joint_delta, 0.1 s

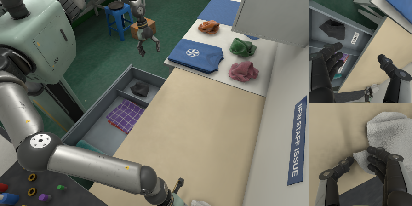R joints 87 43 -115 50 -46 0 124, 738 -510 808, 41 -16 -90, 84 -31 44, 30, tips 0 -24 145, 23 23 147, 0 23 147, -23 24 147. L joints 122 70 -121 125 -65 3 -34, 482 294 952, 26 -20 -95, 97 5 25, 80, tips 0 49 145, 23 -48 147, 0 -48 147, -23 -48 147. Torso joints 697. Base. Camera 678 -547 1592, -13 57 -81, 99 17 -4

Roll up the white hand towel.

R490457494413472565477492t500508498i500495499m500496499r500496499 L500499500499500500500501t500500500i500500500m500500500r500500500
